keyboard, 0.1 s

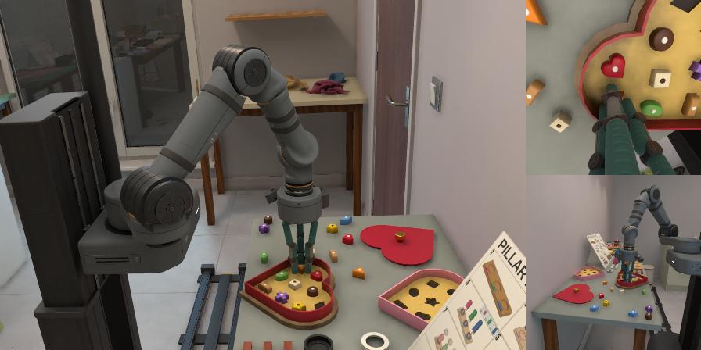R 54 666 1033, 0 100 0, -4 0 -100, 21. Base. Camera 696, -2 38 92, 100 6 0

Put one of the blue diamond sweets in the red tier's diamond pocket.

> r2 z11
